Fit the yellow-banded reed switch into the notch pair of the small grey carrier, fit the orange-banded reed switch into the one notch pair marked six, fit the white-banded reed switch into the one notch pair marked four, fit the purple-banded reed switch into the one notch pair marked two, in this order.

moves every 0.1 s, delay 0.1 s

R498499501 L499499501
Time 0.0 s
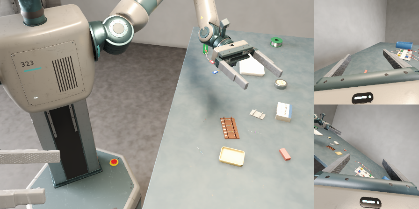C542 R454619338599507509511461409128e351689350 L582643440549507413413494451128e530595569

R498498501 L499497501
R499494501e500495500 L499494501e501495499
R499489501e501490500 L498488500e501489499
R499482500e501483501 L498482500e502483499
R498477501e501478501 L498476500e502477499
R498471501e501472500 L498470501e501472499
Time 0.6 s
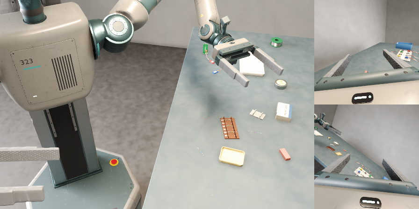C542 R454616339599507509511461409128e351686350 L582640440549507413413494451128e530592570

R498466501e501468498 L498466501e499468499
R499465501e501467497 L499465501e499468499
R499466500e501468497 L499466501e499470499
R499470500e500472499 L499470500e501473499
R498471500e500473500 L498471500e501473499
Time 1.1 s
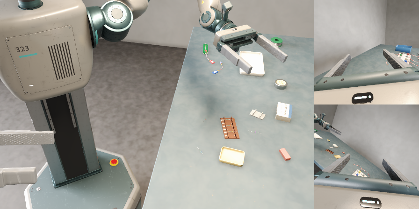C542 R454604339599507509511461409128e351674349 L582628440549507413413494451128e529580570

R498473501e500474501 L498472500e502474499
R498472501e500473501 L498471501e502473499
R498471501e500472501 L498470501e502472499
R498470501e500471501 L499470501e502471499
R498469501e500471500 L499469501e502470498
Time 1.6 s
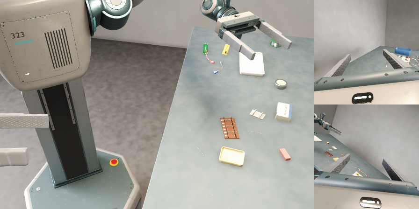C542 R454592338599507509511461409128e351662349 L582616440549507413413494451128e529569570

R498469501e501471500 L499469501e501470498
R499470500e501471500 L498469501e501470499
R499470500e501471500 L498470501e501471499
R499471501e500472500 L498470500e502472499
R498472501e500473500 L498471500e502473499
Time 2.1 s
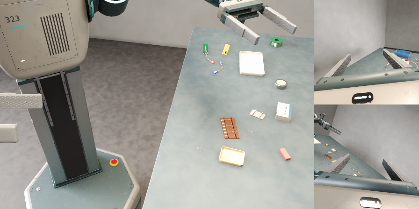C542 R454580338599507509511461409128e352650349 L582604440549507413413494451128e529557570

R498471501e500473500 L499471500e502473499
R498471500e500473500 L498471501e502472499
R498471501e500472500 L499471501e502471499
R498471501e500473500 L498471501e502472499
R498472501e500473501 L498472501e502473499
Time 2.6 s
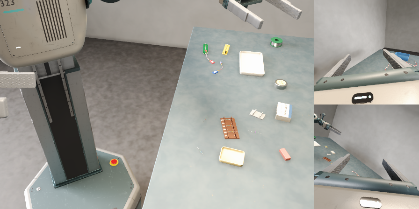C542 R454569338599507509511461409128e351639349 L582593440549507413413494451128e529546570

R498475501e500475502 L498474501e504474498
R498479501e499480503 L498479501e505477498
R498486501e500486503 L499485501e504484498
Re500493501
hold
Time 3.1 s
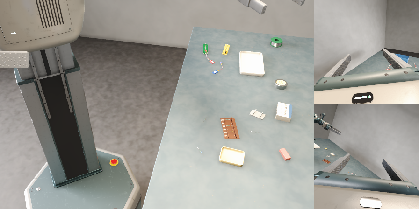C542 R454560339599507509511461409128e351629350 L582584440549507413413494451128e530536570

hold
hold
hold
L498499500500500500487
L503506497501498501500
L508516493501496502488
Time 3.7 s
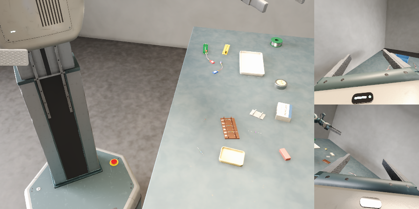C542 R454559339599507509511461409128e351629350 L582583440549507413413494451115e530535570

L516530487502492503500
R499499500 L521544481504489505487
L522555478505486506500
L520563477506485507487
L514567478506484507500
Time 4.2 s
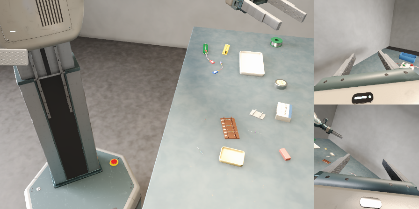C542 R454559338599507509511461409128e351629350 L588596434557513419419492442090e543538558

L508569479506484508487
L500570482506483508500
L493570484506483508487
L485570489506482509500
L479569493507482509487
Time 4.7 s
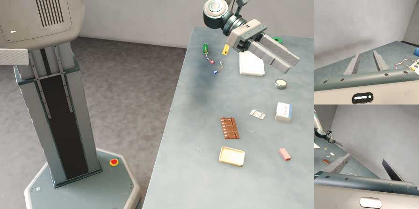C542 R454559339599507509511461409128e351629350 L592624425571525435435489425051e562562539

L472568500507481510500
L467565507507480510487
L463562515507479510500
L460560521508479510495e496569456
L462559525508479510500
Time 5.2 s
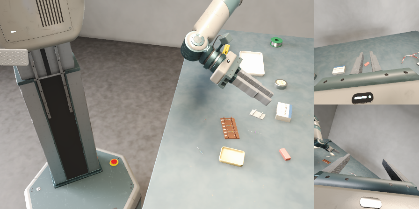C542 R454559338599507509511461409128e351629350 L582652425581541458459489410025e568594522

L465559526508479510500
L471557524507480509500
L476554521507481508500
L480546518506484507500
L483538515504487506500
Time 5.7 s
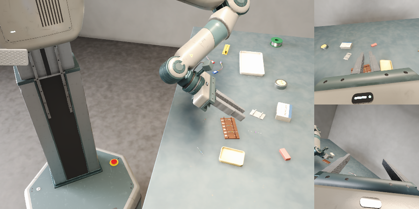C542 R454559338599507509511461409128e351629350 L569676435582555486487495401020e564617509

L487527512503491505500
L491519509502494503500
L495510506501496502500
L497504503
hold
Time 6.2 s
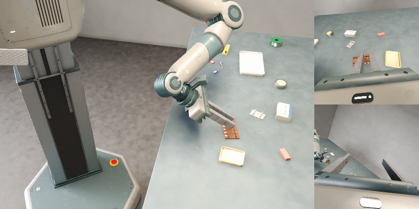C542 R454559338599507509511461409128e351629350 L564688439580560500500500400020e560626505

hold
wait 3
L498498501
hold
hold
hold
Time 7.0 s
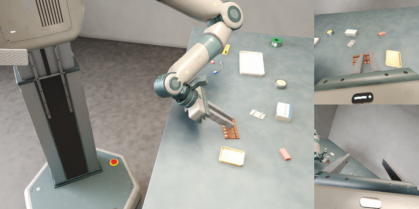C542 R454559338599507509511461409128e351629350 L564688439579561501501500400020e560626505

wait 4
L504505500500501500496
L508511499
L509515498
L507516498
L504515499501500500500
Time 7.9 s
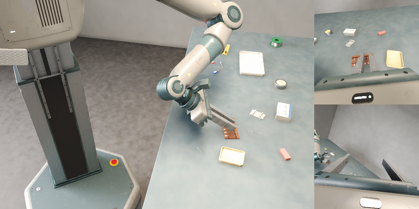C542 R454559338599507509511461409128e351629350 L566691439579561500500500400016e560626505

L502512500
L500507501
L499503501
hold
hold
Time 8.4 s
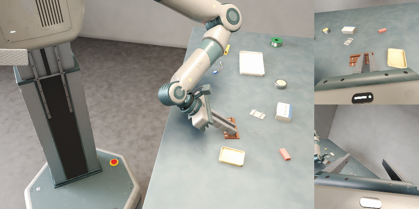C542 R454559338599507509511461409128e351629350 L567696439579561501500501400016e559627505

hold
L499499500499500500496
hold
L499499501500500500497
L499498501
L499498501500500500497
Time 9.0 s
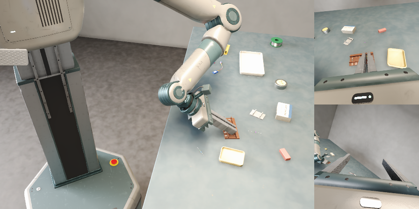C542 R454559338599507509511461409128e351629350 L567696439579561501500500400007e559627505

hold
hold
hold
L499494500500500500497
L500489502500501500500
L503482507500504500500
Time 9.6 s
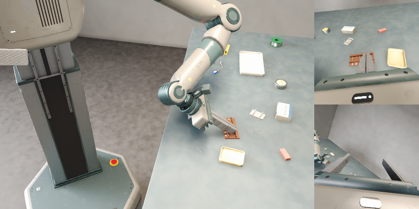C542 R454559338599507509511461409128e351629350 L567695439579561500500500400001e559627505

L508477514500508500500
L514476524500515500500
L520477533500520500500
L523483539500524500500
L523490542500525500500
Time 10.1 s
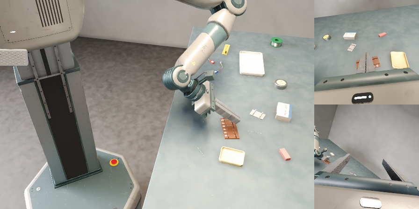C542 R454559338599507509511461409128e351629350 L571688445579561490487500401001e563614516

L523499541500525500500
L522506540500524500500
L519511536500522500500
L516512531500519501500
L511510524500515501500
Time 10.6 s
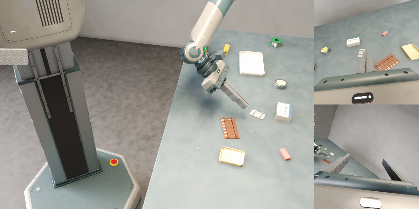C542 R454559338599507509511461409128e351629350 L581687461571560464455500411001e565584532

L508507517501510501500
L503504510501506500500
L501501505
hold
hold
